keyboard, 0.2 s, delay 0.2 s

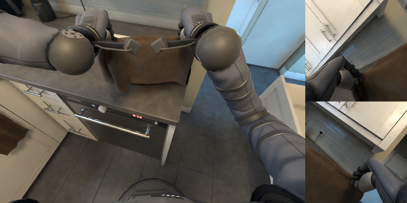R 92 241 422, -2 79 61, -3 -61 79, 1, tips 14 34 124, 22 51 126, 1 50 127, -12 47 122, -28 49 110. L -133 240 411, -3 79 62, 3 62 -79, 2, tips 19 -37 124, 22 -55 127, 5 -54 126, -13 -48 122, -28 -49 109. Base. Camera 1395, 0 81 58, 100 0 0

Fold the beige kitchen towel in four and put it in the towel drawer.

R> x1 L> x2
